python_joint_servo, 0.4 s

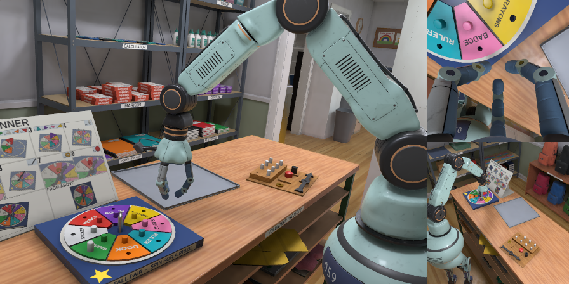R joints 32 33 99 6 42 93, 439 -273 108, 3 1 -100, -63 -78 -2, 25, tips 0 -20 146, 18 10 146, -18 11 146. Torso joints 306. Base. Camera 570 582 502, -26 -93 -27, -97 24 10
arm.servo_j([0.558, 0.580, 1.726, 0.104, 0.737, 1.621])
arm.gripper.move(0.025)
arm.move_thumb(0.000, -0.020, 0.146)
arm.move_index(0.018, 0.010, 0.146)
arm.move_middle(-0.018, 0.011, 0.146)
torso.move(0.306)
base.move(0.000, 0.000, 0.000)

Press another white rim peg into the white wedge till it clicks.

arm.servo_j([0.744, 0.535, 1.835, 0.119, 0.688, 1.420])
arm.move_index(0.018, 0.011, 0.146)
arm.move_middle(-0.017, 0.010, 0.146)
